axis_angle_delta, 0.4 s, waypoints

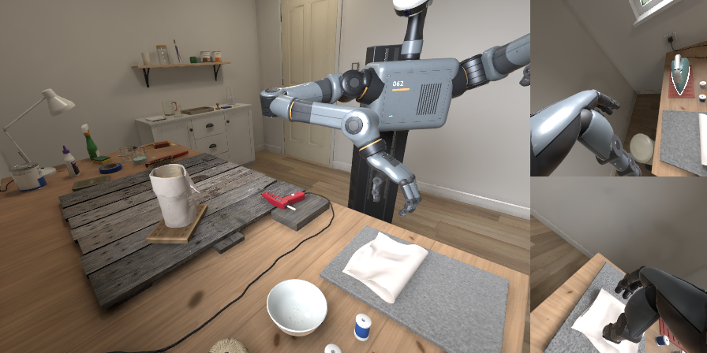R 490 -209 914, -1 0 -100, 72 69 -1, 60, tips 17 8 124, 27 84 124, 6 85 124, -16 85 121. L 606 -26 1205, 0 0 -100, -100 0 0, 96, tips 17 13 122, 29 -106 123, 6 -107 125, -18 -107 121. Camera 1055 -509 1256, -91 -4 -41, -2 100 -6

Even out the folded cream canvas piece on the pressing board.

done
